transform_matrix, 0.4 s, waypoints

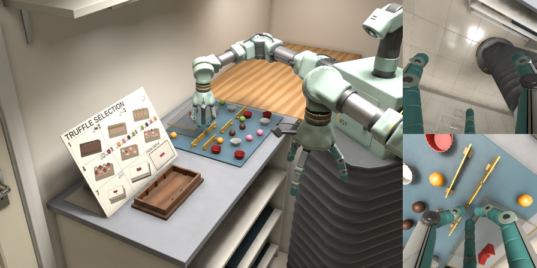R 369 -546 924, 0 0 -100, 60 -80 0, 19, tips 0 -17 147, 15 9 146, -15 9 146. L 409 192 1158, 0 0 -100, 0 -100 0, 142, tips 0 82 147, 71 -41 147, -71 -41 147. Base. Camera 1008 903 1786, -35 -79 -50, -92 40 0
right matrix: 0.800 0.600 -0.004 0.369 0.600 -0.800 0.002 -0.546 -0.002 -0.004 -1.000 0.924; gripper: 0.019; thumb: 0.000 -0.017 0.147; index: 0.015 0.009 0.146; middle: -0.015 0.009 0.146
left matrix: 1.000 0.000 -0.002 0.409 0.000 -1.000 0.000 0.192 -0.002 0.000 -1.000 1.158; gripper: 0.142; thumb: 0.000 0.082 0.147; index: 0.071 -0.041 0.147; middle: -0.071 -0.041 0.147
base: 0.000 0.000 0.000

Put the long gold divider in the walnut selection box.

right matrix: 0.794 0.607 0.006 0.369 0.607 -0.795 0.007 -0.547 0.009 -0.002 -1.000 0.885; thumb: 0.000 -0.017 0.146; index: 0.015 0.009 0.147; middle: -0.015 0.009 0.147
left matrix: 1.000 0.000 -0.001 0.409 0.000 -1.000 0.000 0.192 -0.001 0.000 -1.000 1.158
